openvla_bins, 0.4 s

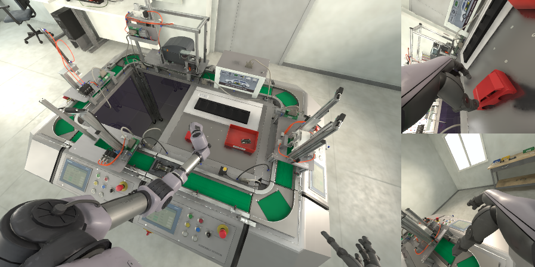R 471 344 478, 15 -47 87, 99 12 -10, 96, tips 15 -12 123, 26 105 124, 5 106 125, -16 106 122, -40 102 103. L -45 -4 956, -39 25 89, -26 90 -36, 35, tips 15 -12 124, 24 -80 125, 5 -44 74, -11 -40 66, -27 -37 60. Base. Head 36 60. Camera 885, 0 -50 -87

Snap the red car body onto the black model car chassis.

128 128 128 128 128 128 255 128 128 128 128 128 128 128 128 128 128 128 128 128 128 128 128 138 148 128 128 128 124 128 134 128 129 123 128 128 128 128 128 128 128 128 128 128 128 128 128 128 128
